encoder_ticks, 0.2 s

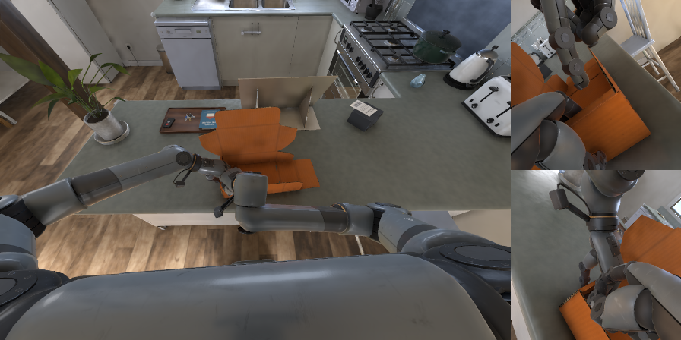R joints 26 31 -72 128 2 -84 58, 380 56 112, 1 -1 -100, 88 47 0, 0, tips 35 77 94, 30 110 121, 6 40 65, -13 38 59. L joints 36 61 -62 107 97 -39 -51, 473 109 27, 1 -14 -99, -11 98 -14, 3, tips 17 -40 120, 25 -59 123, 6 -61 122, -14 -62 120. Torso joints 809. Base. Head -4 57. Camera 118 -4 651, 54 -4 -84, -7 -100 0
2349,2395,1231,3508,2075,1092,2713,0,35,77,94,30,110,121,6,40,65,-13,38,59,2463,2742,1342,3271,3155,1601,1468,3,17,-40,120,25,-59,123,6,-61,122,-14,-62,120,809,0,0,2048,2005,2700

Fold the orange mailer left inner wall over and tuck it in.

2339,2396,1222,3475,2060,1131,2717,0,35,77,94,30,111,120,6,40,65,-13,38,59,2460,2737,1338,3263,3155,1603,1467,0,22,-60,112,24,-42,116,6,-52,118,-14,-58,118,809,0,0,2048,2005,2700
